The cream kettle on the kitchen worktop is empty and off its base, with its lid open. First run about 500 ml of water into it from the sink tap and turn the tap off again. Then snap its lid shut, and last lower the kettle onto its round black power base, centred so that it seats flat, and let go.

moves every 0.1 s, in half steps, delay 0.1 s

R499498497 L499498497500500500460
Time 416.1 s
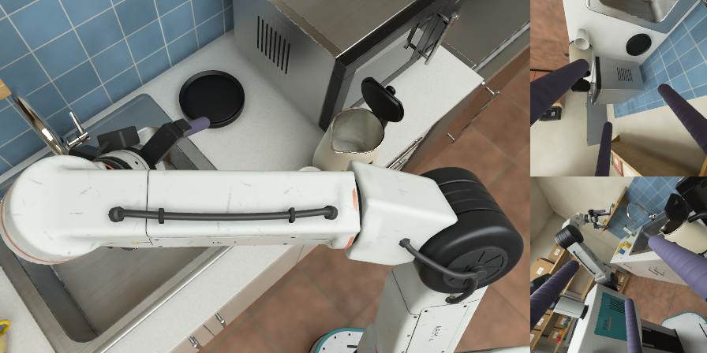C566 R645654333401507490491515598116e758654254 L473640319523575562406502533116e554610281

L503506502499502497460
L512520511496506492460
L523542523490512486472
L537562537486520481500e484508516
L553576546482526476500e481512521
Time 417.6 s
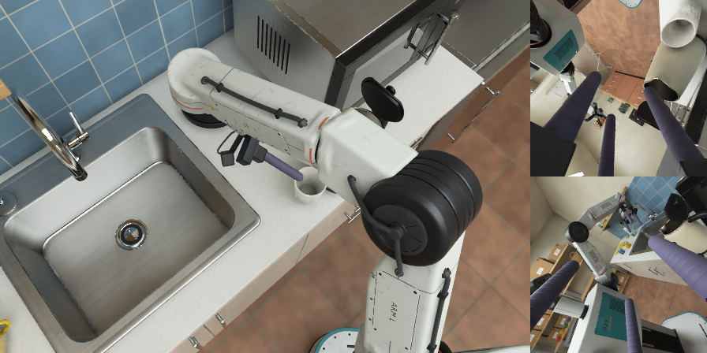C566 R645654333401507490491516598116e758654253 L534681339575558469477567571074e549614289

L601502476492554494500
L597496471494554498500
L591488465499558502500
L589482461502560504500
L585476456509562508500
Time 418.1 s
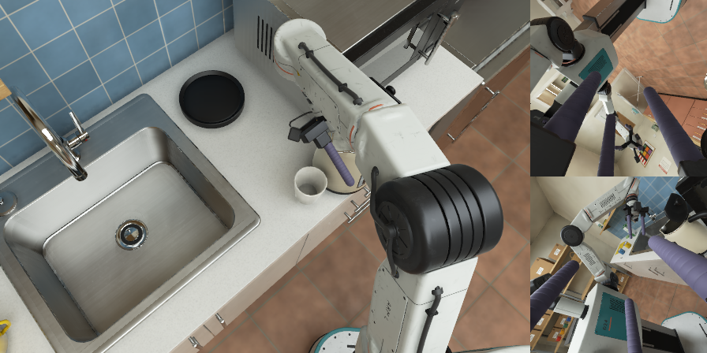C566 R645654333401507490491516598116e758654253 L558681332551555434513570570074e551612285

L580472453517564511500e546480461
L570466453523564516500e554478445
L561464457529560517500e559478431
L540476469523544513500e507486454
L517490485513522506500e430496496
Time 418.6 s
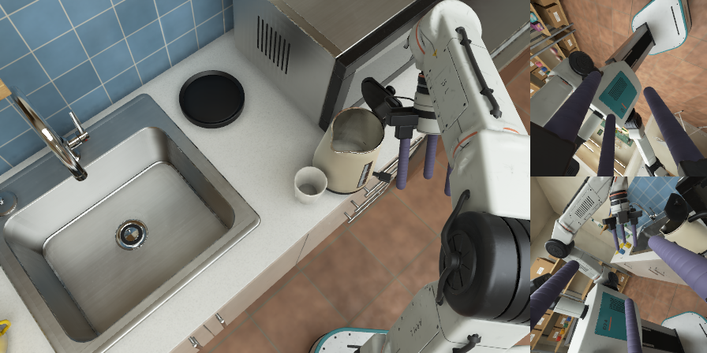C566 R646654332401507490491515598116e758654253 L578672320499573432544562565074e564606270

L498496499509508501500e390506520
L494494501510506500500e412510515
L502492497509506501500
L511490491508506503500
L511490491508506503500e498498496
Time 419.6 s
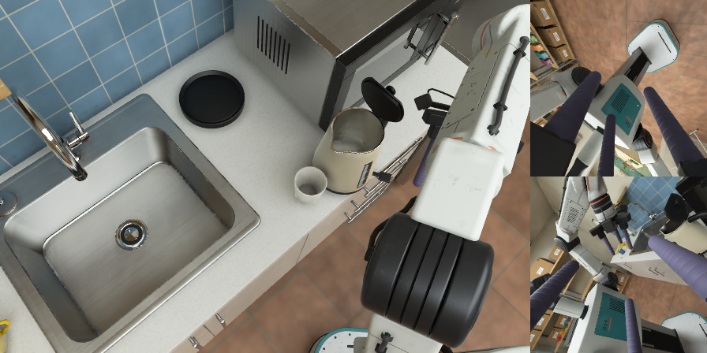C566 R645654333401507490491516598116e758653254 L582669318483583447552553567074e543606267

L509492494512510503500e483504503
L514486500528516509500e472506503
L522480507544522513500e467506499
L521482519550520515500e474506499
L520492535553514514500e489504502
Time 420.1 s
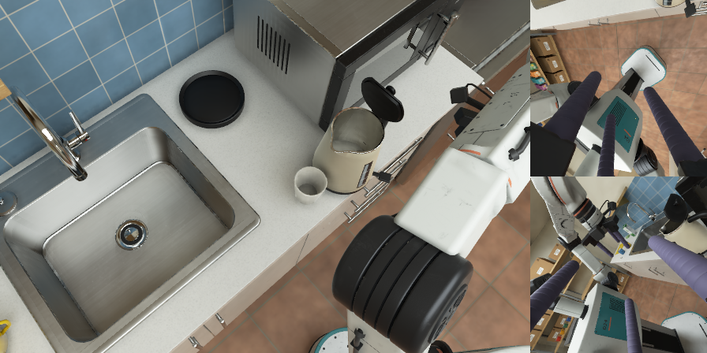C566 R646654333401507490491515598116e758654253 L587665320469592478559537572074e536607266

L517504553551508513500e499502509
L513518569549504514500e505504521
L509532583547500513500e510508536
L506548594544500513500e513512548
L503562599540500513500e519516557
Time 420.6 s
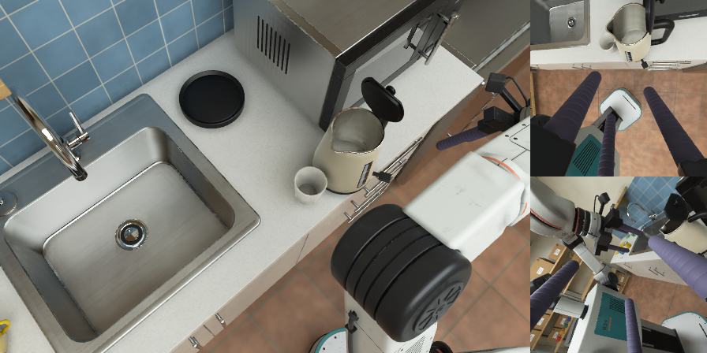C566 R646654333401507490491516598116e758653254 L592670338457589518558512580074e537608270

L497572600537502513500e522522563
L494578598531506514500e522526568
L490586593529508515500e522532571
L489592587526512515500e521536572
L490596583522516515500e520542574
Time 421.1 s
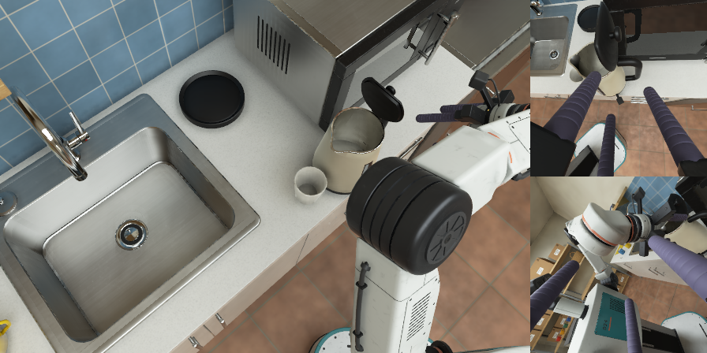C566 R646654333401507490491516598116e758654253 L592694368447571547562495578074e545616291

L491594574519520515500e518544570
L491590559514522515500e513546562
L493576546511520512500e508542552
L495552528507516507500e504530537
L494530513504510505500e501518523
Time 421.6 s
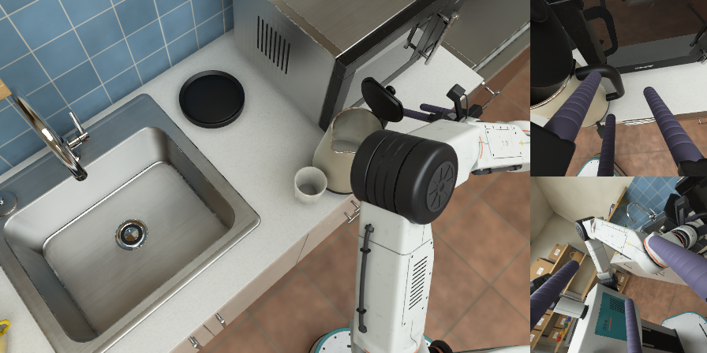C566 R646654333401507490491516598116e758654253 L591715383449558563575494566074e549626305

L494514501
L497504498
hold
hold
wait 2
L493498496
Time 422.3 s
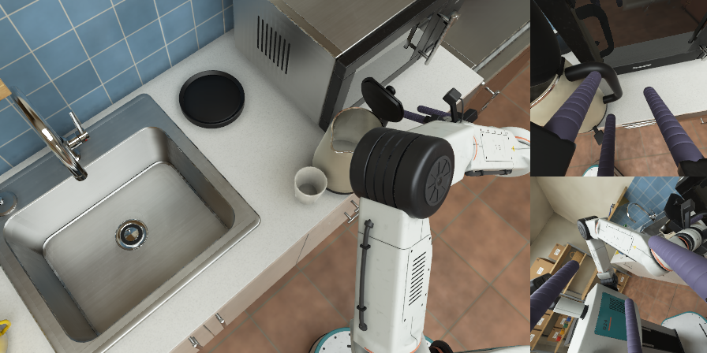C566 R646654333401507490491515598116e758653253 L591717384450557565576495564074e549627306

hold
hold
hold
L484512513
L471526529
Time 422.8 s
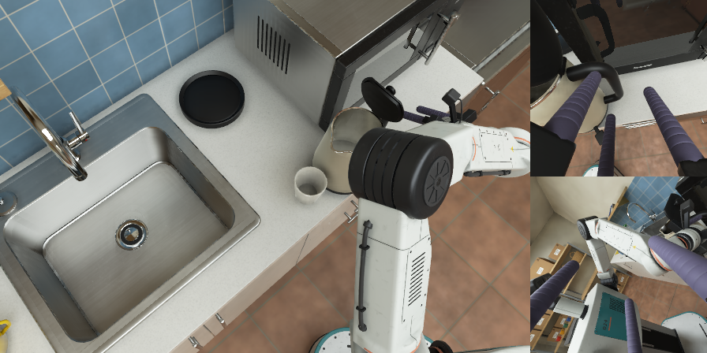C566 R646654333401507490491515598116e758653253 L590717384450557565577495564074e548627307

L465532534e479532527
L466532535501500498500e479532527
L470530530e484530523
L473524525e487526520
L477520523e488524518
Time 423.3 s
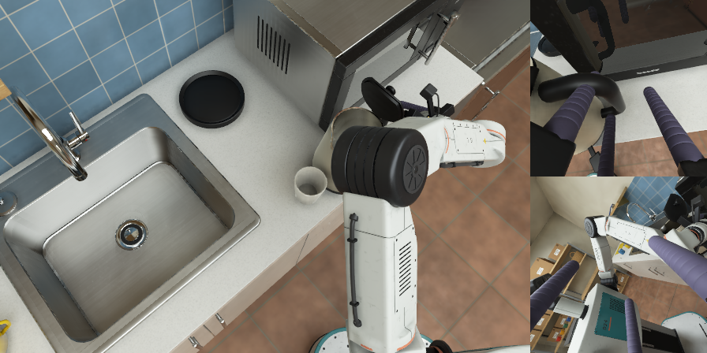C566 R646654333401507490491516598116e758654253 L582727394449557564576495565074e543635312

L480518523e490522518
L487512513
L493504503
hold
L498496496500500500460
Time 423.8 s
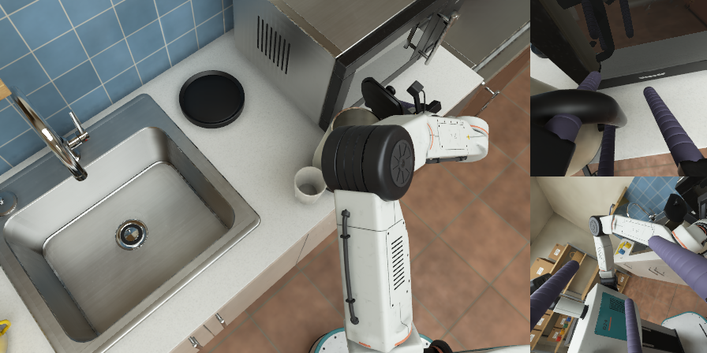C566 R646654333401507490491516598116e758654253 L579730398450557565576494564074e542637314

L498496496500500500460
L498498499500500500460
L498500499500500500460
L498500499500500500460
hold
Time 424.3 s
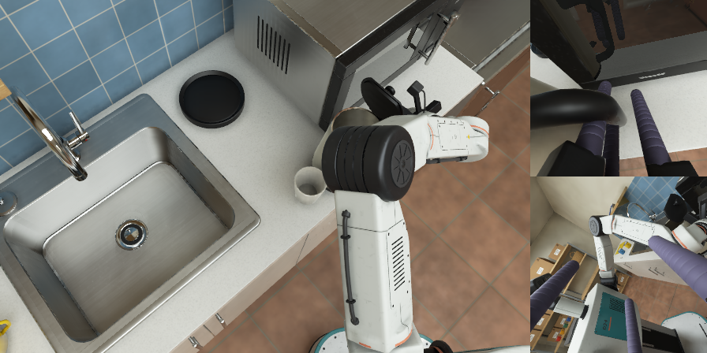C566 R646654333401507490491515598116e758654253 L579730398450557565576494564036e542637314

hold
hold
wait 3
L508474498
L520448499e510486490
L524420500e508478484
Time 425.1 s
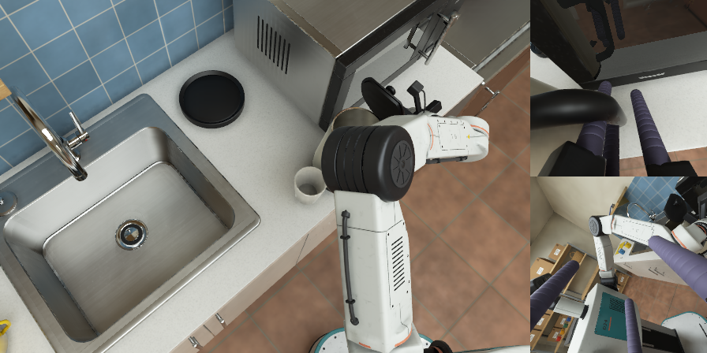C566 R646655333401507490491516598116e758654253 L580727398451557566576492564035e542635313

L520402499e507474478
L517392500e505472475
L507392497e499474473
L477406487e475474466
L443426473e448478460
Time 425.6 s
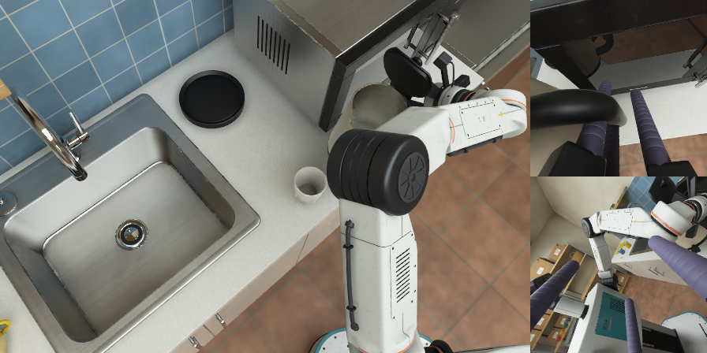C566 R646654333401507490491515598116e758654253 L585702398450557565576493565035e539627304

L416460460e427488458
L402488453e419500459
L399500453e419508459
L399502453e420514458
L401504454495496504500e419520455
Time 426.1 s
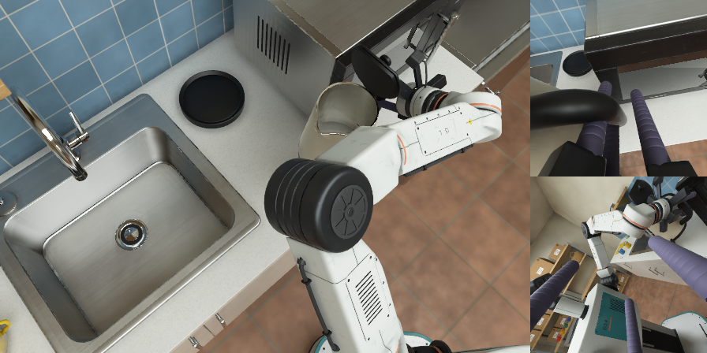C566 R645654333401507490491516598116e758654253 L561696388452557567577492563035e513627290

L399506453e419528452
L398506455e418538449
L398508457e419548448
L402510463e426556449
L406510468e432564454
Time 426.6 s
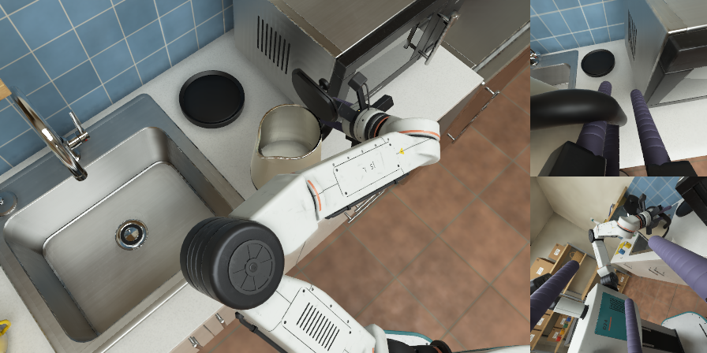C566 R645654333401507490491515598116e758654253 L533699377451557566577491564035e487642274

L414510470
L421512473
L426512477
L437510479e461586476
L444506483e467596485
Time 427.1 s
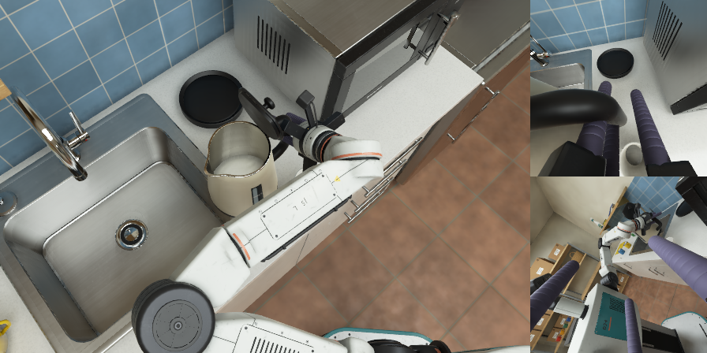C566 R645654333401507490491516598116e758654253 L511704371451557566577492564035e469668261

L447506486e476596489
L448508484e485594487
L448508484
L445508485e496582481
L442510485e501568477
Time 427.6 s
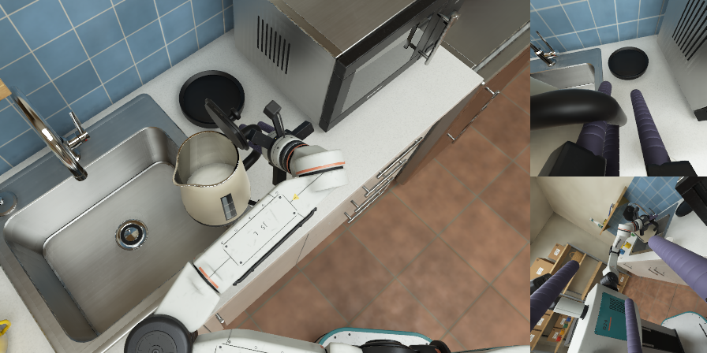C566 R645654333401507490491516598116e758653253 L497708369451557566576492564035e465701256

L437514482e503562468
L423518479e506560458
L408522476e509550448
L406522478e507530447
L418518478495496504500
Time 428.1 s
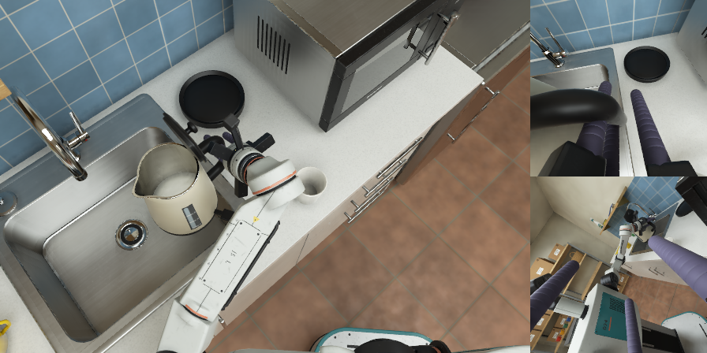C566 R645654333401507490491516598116e758654253 L475714365451557566577492564035e468721241

L445510485
L471500490
L492496494
hold
hold
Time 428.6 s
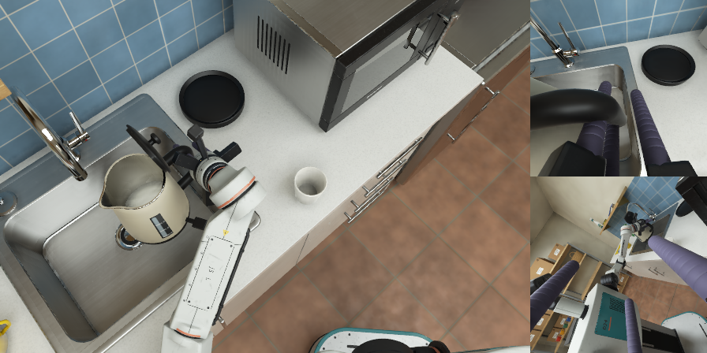C566 R645654333401507490491516598116e758654254 L463718362450557565576492565035e469726237

L503492495496500507500
hold
L502494497494500505500
L502494497494500505500
hold
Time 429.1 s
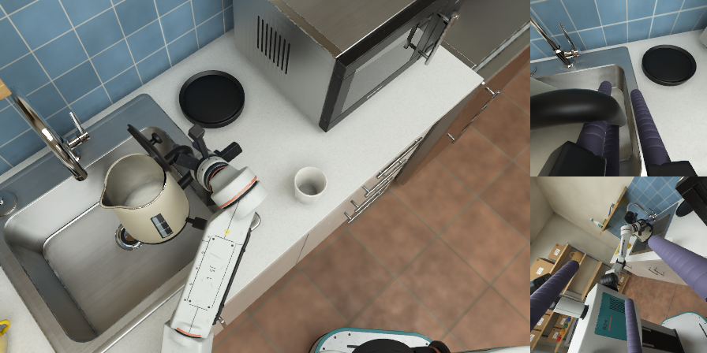C566 R645654333401507490491516598116e758654254 L463718362449557564575493565035e469725237

hold
L503492495
L506492495494500505500
L509490494
hold
hold
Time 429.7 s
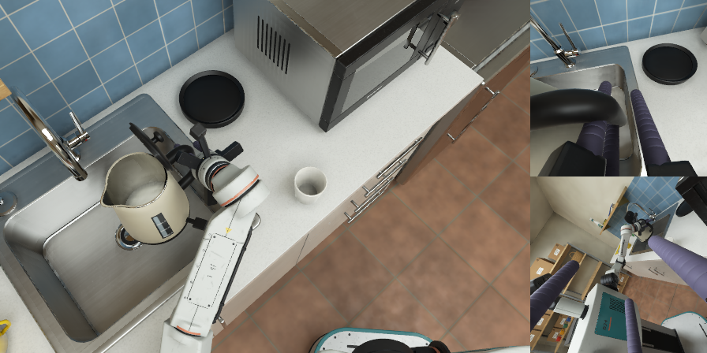C566 R645654333401507490491516598116e758654254 L464718362449558564575494565035e468724238

hold
L489516498
L477540501
L466558504497500505500
L462564503e512530479
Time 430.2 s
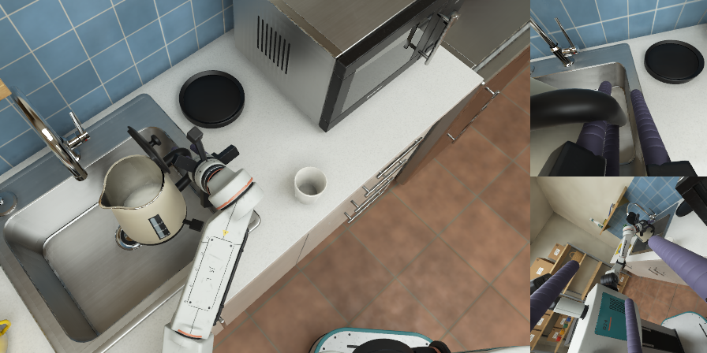C566 R645654333401507490491516598116e758654254 L459726364449557565576495565035e470728234

L460568502e512530479
L460566502495500504500e508518484
L456566501494500505500e505508486
L452562503e502504489
L446558505e501500496
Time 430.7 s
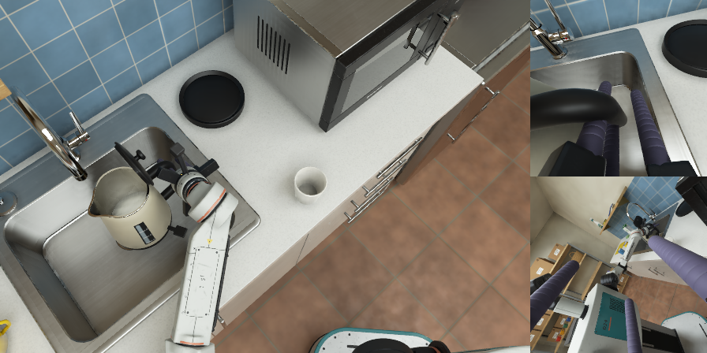C566 R645654333401507490491516598116e758654254 L448744366449557565577495564035e474734230

L443556505e497496498
L442552504e495494504
L444550503e496494507
L458548501e496494507
L472546498e498498506
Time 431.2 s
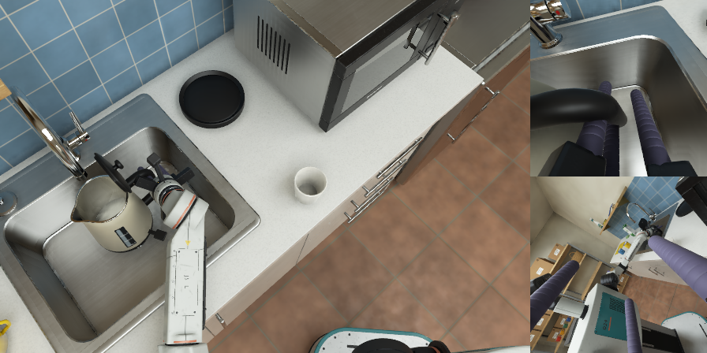C566 R645654333401507490491516598116e758654254 L431763369450557565577495564035e474736230

L488538497e498500506
L498526496e499500504
L502520497e499500504
L504516498e499500504
L503508495e498498503
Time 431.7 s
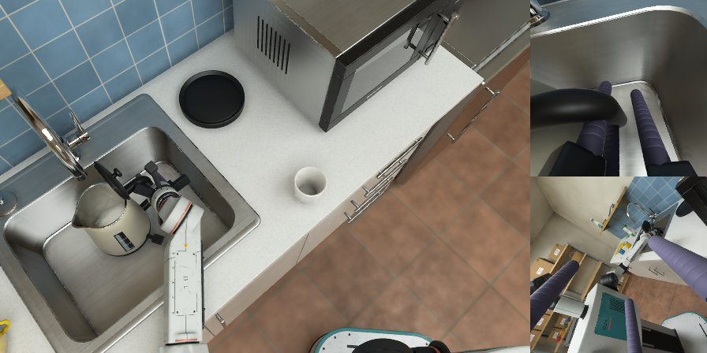C566 R645654333401507490491516598116e758654253 L429773369449557565576495564035e475738230

Le496496502
hold
hold
L501502498501500498539
hold
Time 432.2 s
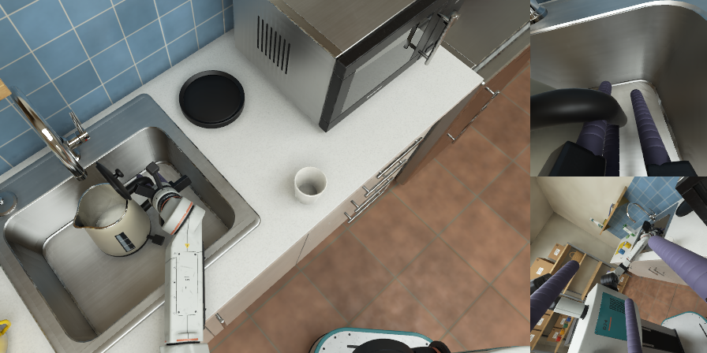C566 R645654333401507490491516598116e758654254 L429773369449556565576496564035e475738230

hold
L502504497
L501498498
hold
L503492495
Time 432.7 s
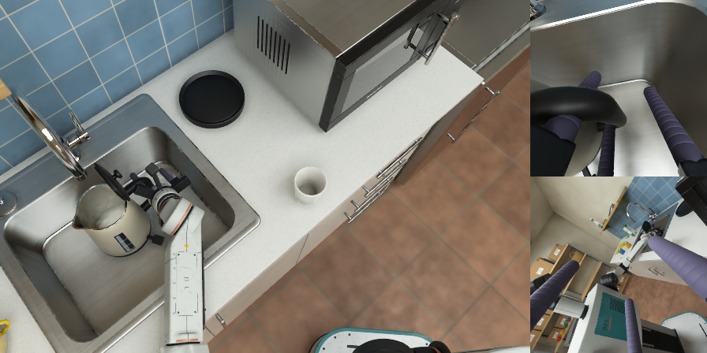C566 R645654333401507490491516598116e757654254 L429773369449557565576495564074e475738230

L516480480
L530466463
L538454451499500502500
L543444452495502504500
L541426468484508516500
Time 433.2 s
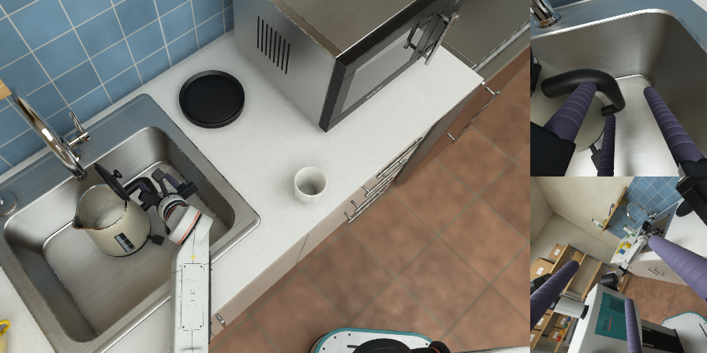C566 R645654333401507490491515598116e758654254 L437764359449557565577497564074e478739221

L537410484474514528500
L533402498466518532500e466444528
L528398505461522536500
L519404508458524537500
L510416510458524537500
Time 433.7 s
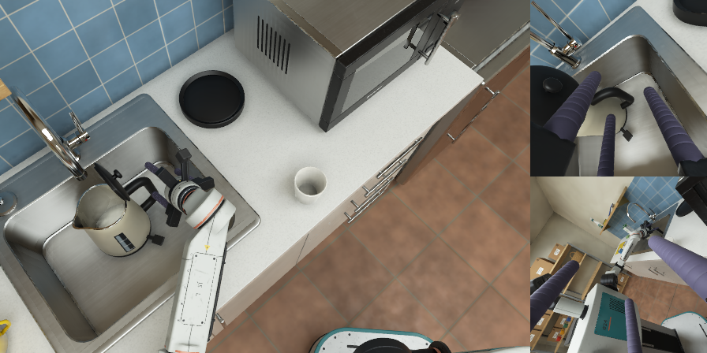C566 R645654333401507490491516598116e757653254 L445741358443558558582535546074e472727225

L498432513458524534500
L487446515456524533476
L475460519454524532500
L465472520455524530500
L459480521455524527500
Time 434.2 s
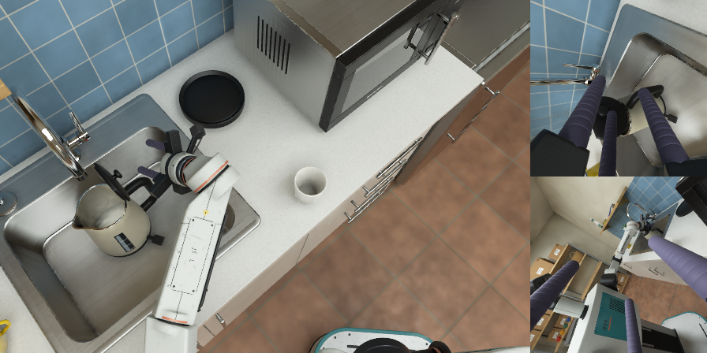C566 R645654333401507490491516598116e758653254 L441726363436561547570571504050e465712238

L455486520453526526500
L454486522453526526500
L455488523454526525500
L457486521454526522500
L455486520452528521500
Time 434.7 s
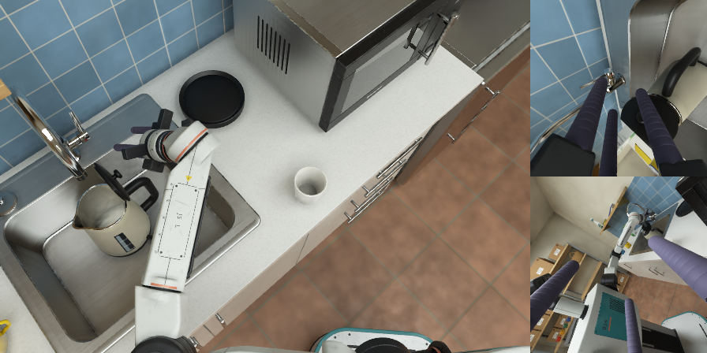C566 R645654333401507490491516598116e758653254 L427723370431563534544575450050e464699252

L455486520450528520500
L457488521452528518500
L457486524453528516500
L455486523451530515500
L457486521449530514500
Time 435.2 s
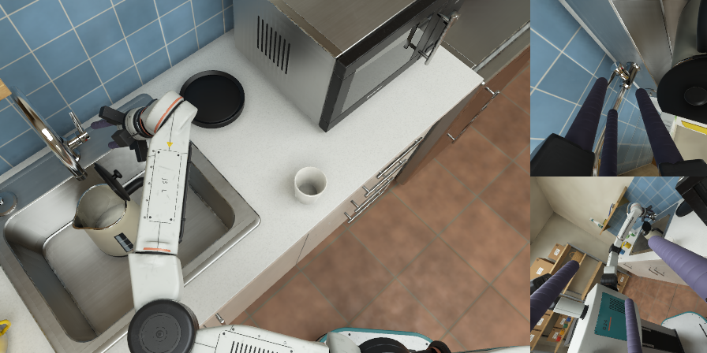C566 R645654333401507490491516598116e758653254 L414720377428565523513546412050e466688265

L457486521451528512500
L457486521453528509500
L460486519454528507500
L471488514467522506500
L484492509481514504500
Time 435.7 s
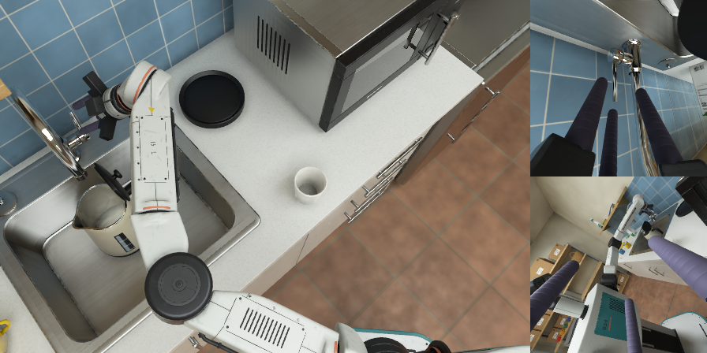C566 R645654333401507490491516598116e758653253 L402718384427567513487504401050e473679280

L493496500492506502500
hold
L502496497500500500500
hold
hold
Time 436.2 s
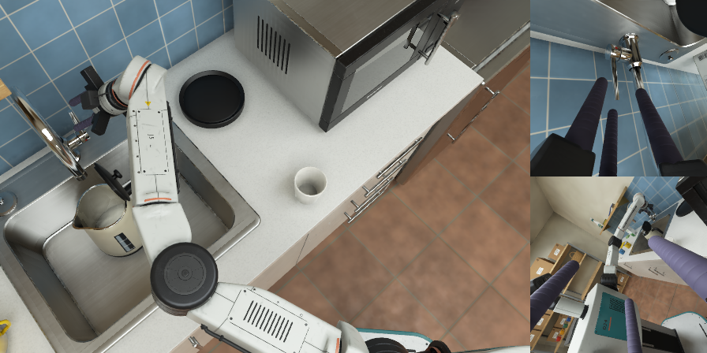C566 R645654333401507490491515598116e758654253 L401718384427567512484500401050e473679281

L488510499
L474524499
L468528500
L470526501
L474522502
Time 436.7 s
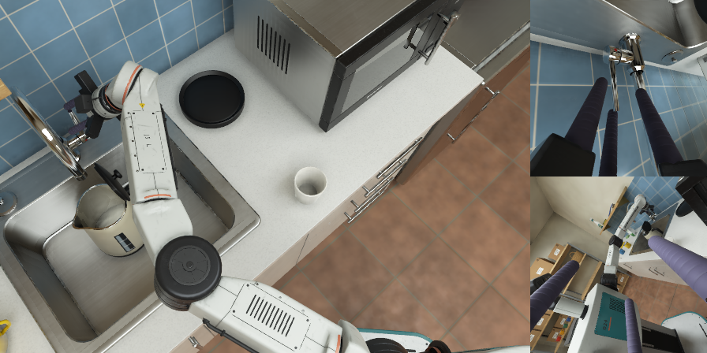C566 R645654333401507490491516598116e758653253 L394724385427567511485500401050e475680285

L476520500
L477520501
L482516502
L491508499
hold
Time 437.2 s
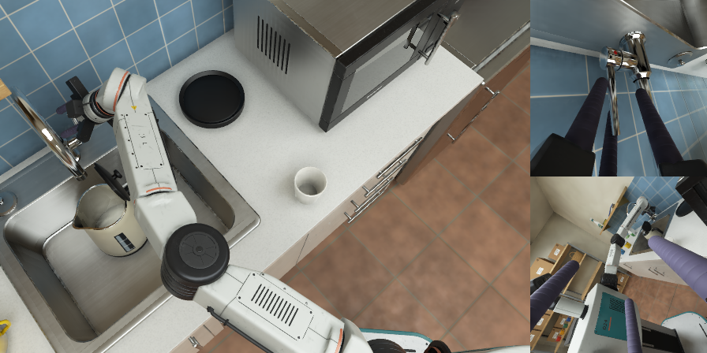C566 R645654333401507490491516598116e758654253 L388730386427567511485500401050e477681289

L502494497
L502494497502500501463
hold
hold
hold
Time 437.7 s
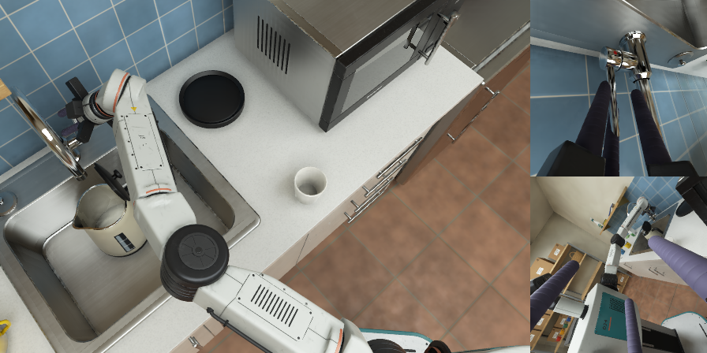C566 R645654333401507490491516598116e758654253 L389730386427567512484500401022e477681289

L501496496500500500500
hold
L499496497504500501500
L503496492513500509490
L506494487524500519500
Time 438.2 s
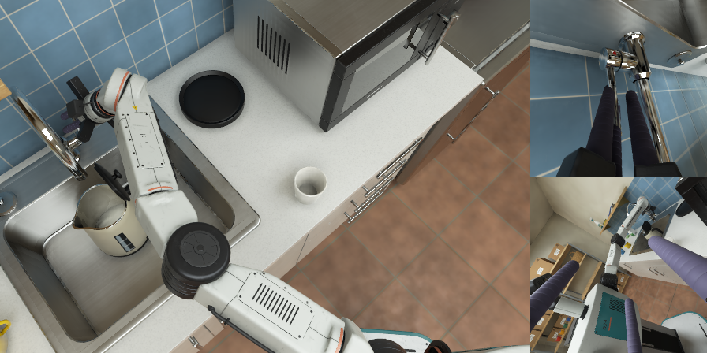C566 R645654333401507490491516598116e758653253 L389729385425565512485501401020e476681287

L507494486529502522500
L507496486531502521500
L508496484533500522500
L508496484533500522500
L507498486531500521500
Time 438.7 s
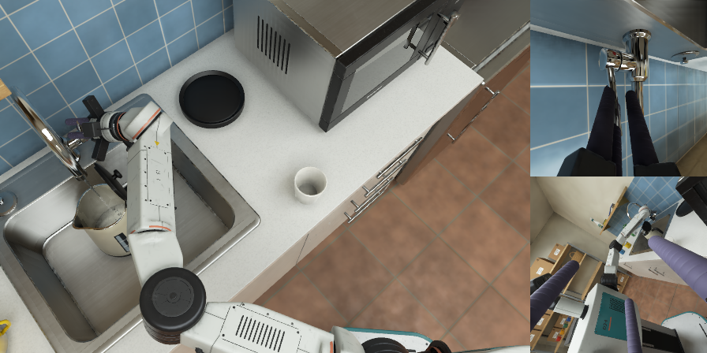C566 R645654333401507490491516598116e758653253 L392729382414544525482520404020e469687272

L506498487528500519500
L503496492518500510500
hold
L498494499507502500500
hold
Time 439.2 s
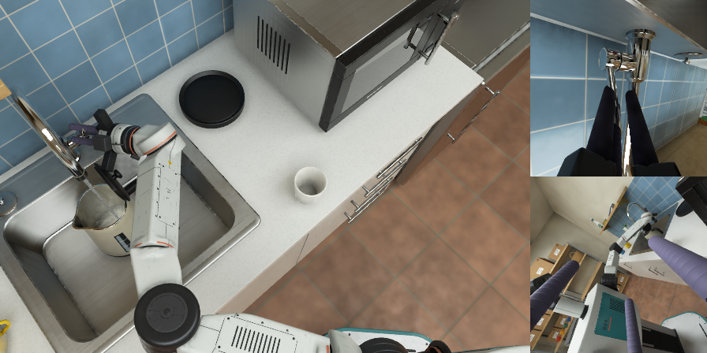C566 R645654333401507490491516598116e758653254 L393730381409530530479530407020e467691266

L497494498
hold
hold
hold
hold
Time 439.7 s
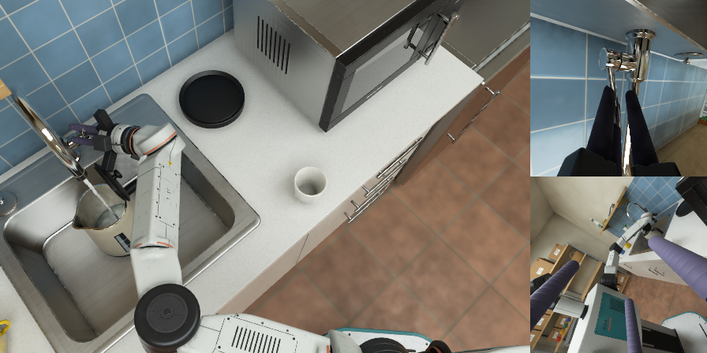C566 R645654333401507490491516598116e758653253 L393730381410530530479530407020e467691266

hold
hold
hold
hold
hold
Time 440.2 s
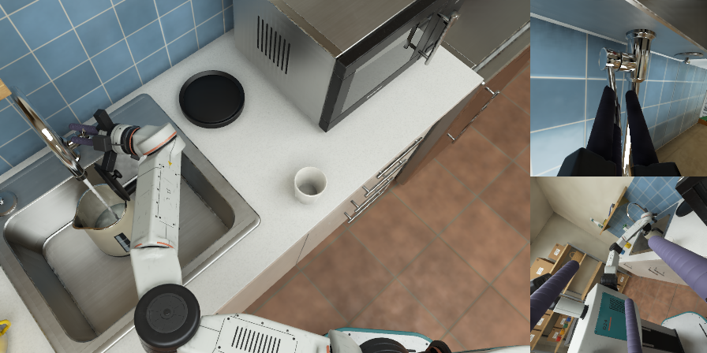C566 R645654333401507490491516598116e758653253 L394730381410530530479530407020e467691266

hold
hold
hold
hold
hold
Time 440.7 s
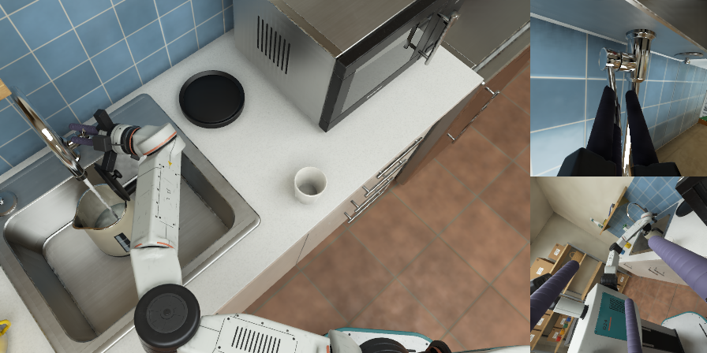C566 R645654333401507490491516598116e758653253 L394730381410530530479530407020e467691266

hold
hold
hold
hold
hold
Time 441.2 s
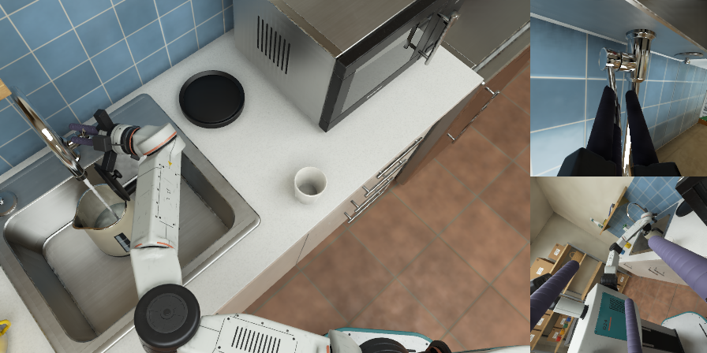C566 R645654333401507490491516598116e758653253 L394730381410530530479530407020e467691266

hold
hold
hold
hold
hold
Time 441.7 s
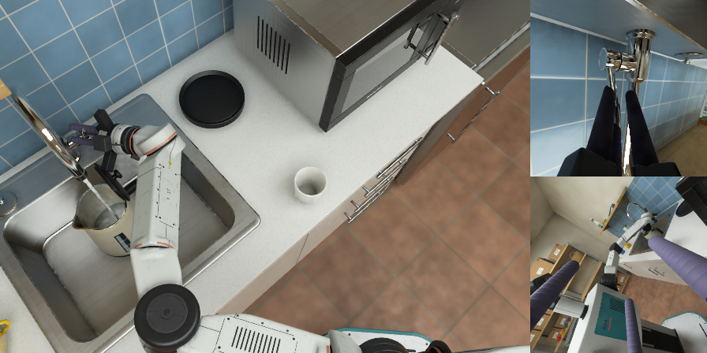C566 R645654333401507490491516598116e758653253 L394730381410530530479530407020e467691266

hold
hold
hold
hold
hold
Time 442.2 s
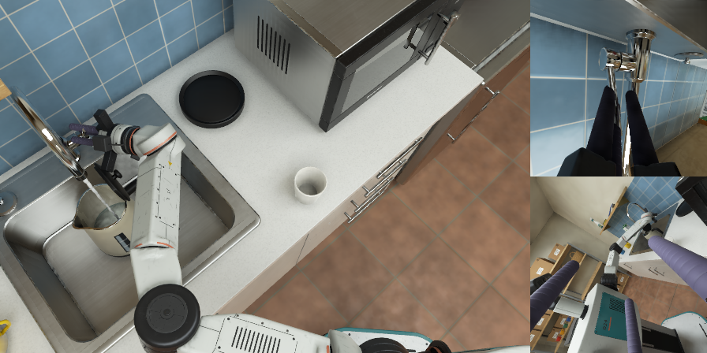C566 R645654333401507490491516598116e758653253 L394730381410530530479530407020e467691266

hold
hold
hold
hold
hold
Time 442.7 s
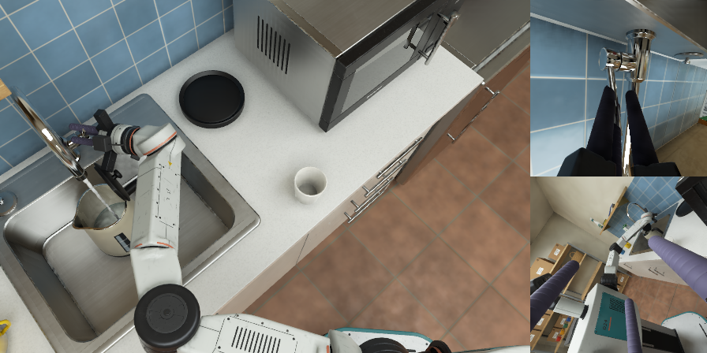C566 R645654333401507490491516598116e758653253 L394730381410530530479530407020e467691266

hold
hold
hold
hold
hold
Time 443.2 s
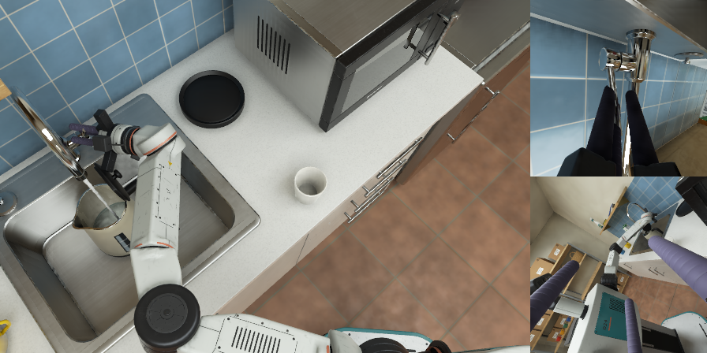C566 R645654333401507490491516598116e758653253 L394730381410530530479530407020e467691266

hold
hold
hold
hold
hold
